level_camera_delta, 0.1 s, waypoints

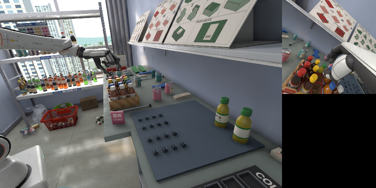R -192 186 853, 44 89 11, 87 -45 18, 41, tips 22 36 176, 34 98 178, 9 97 178, -14 58 93, -31 56 84. Base. Camera 1219, -3 39 92, 100 8 0

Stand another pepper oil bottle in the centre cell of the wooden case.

R518494476498500500501t500500500i500501500m500500500r500500501l500500500 B500500500
